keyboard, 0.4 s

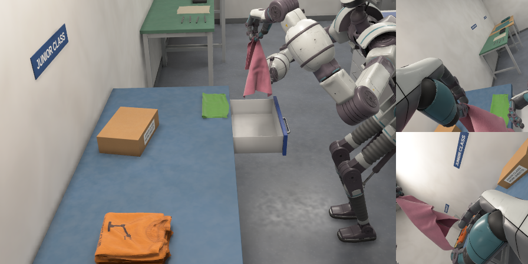R 278 864 1913, 23 -19 -96, -97 -7 -22, 46, tips 22 25 153, 30 91 154, 5 91 154. L 217 590 1767, -19 93 32, 47 38 -80, 0, tips 21 -51 151, 29 -68 154, 6 -65 152. Base. Camera 1892, -2 51 86, 100 4 0

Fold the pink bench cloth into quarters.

R> a11 r3 s19 k6 q1 l4 L> a2 r23 s2 e10
